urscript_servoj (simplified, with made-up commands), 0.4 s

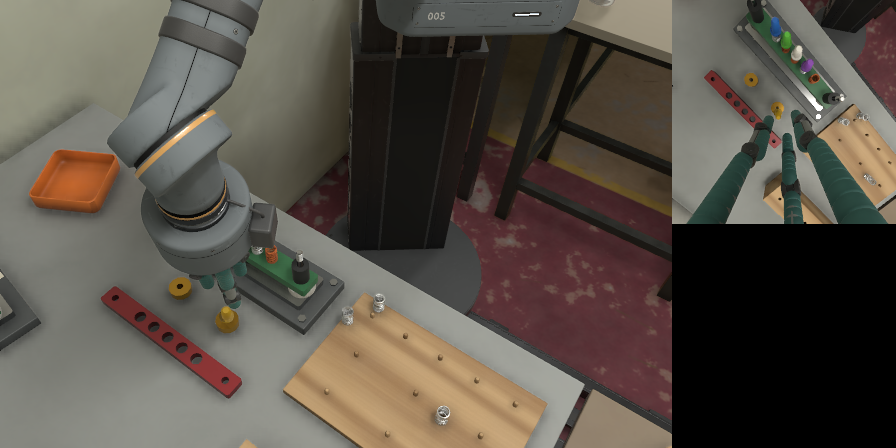R joints 37 -9 54 77 -27 71 -96, 521 -312 127, -21 -1 -98, -77 61 16, 33. Torso joints 841. Base. Camera 940 -192 737, -64 2 -77, 3 100 0
servoj([0.6449, -0.1521, 0.9389, 1.3360, -0.4707, 1.2415, -1.6739])
rq_move(190)
set_torso([0.841])
set_base([0.000, 0.000, 0.0000])

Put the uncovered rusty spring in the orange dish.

servoj([0.7311, -0.1715, 0.7516, 1.7116, -0.2747, 1.0338, -1.7444])
set_base([0.000, 0.000, -0.0001])
